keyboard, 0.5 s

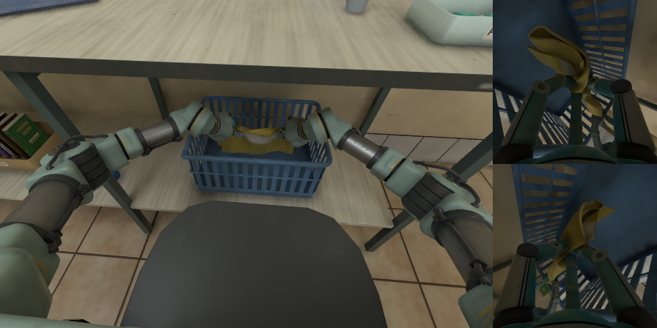R 134 549 590, -27 73 63, -17 61 -77, 4, tips 0 -20 144, 0 -2 145, -9 -3 148. L -46 547 604, 37 72 58, -5 -61 79, 10, tips 0 20 145, 10 0 144, -9 -2 144. Base. Head 5 50. Camera 1040, 0 77 64, 100 0 0

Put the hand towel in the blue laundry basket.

R> r1 s1 z31 L> r1 s1 z12 B 15 0 0.0
